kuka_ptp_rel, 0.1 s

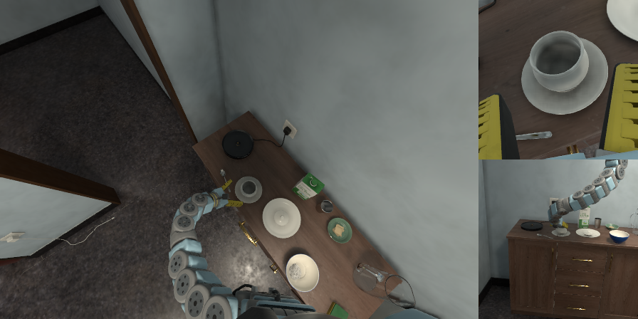R joints 42 -4 -27 15 -123 -24 -69, 423 -135 102, -15 -80 -58, -98 18 0, 92. Torso joints 516. Base. Camera 265 -33 1039, 29 -22 -93, -60 -80 0

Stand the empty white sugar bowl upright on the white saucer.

PTP_REL {A1 -0.92, A2 -0.05, A3 -0.52, A4 0.14, A5 -0.51, A6 -0.26, A7 -0.22}
